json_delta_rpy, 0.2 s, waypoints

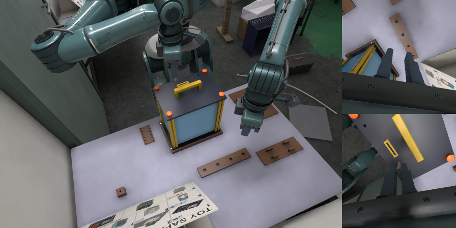R 324 -132 308, 0 -1 -100, 94 -34 1, 10. L 559 0 224, 0 0 -100, 77 -64 0, 24. Base. Camera 797 -276 768, -57 13 -81, 35 93 -10

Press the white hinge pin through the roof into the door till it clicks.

{"right": {"position": {"x": -12.4, "y": 52.2, "z": 7.0}, "rotation": {"roll": 0.4, "pitch": 0.3, "yaw": 11.0}, "grip": 0.00}, "left": {"position": {"x": 0.0, "y": 0.0, "z": 0.1}}, "base": {"forward": 0.1, "left": 0.1, "turn_left": 0.0}}
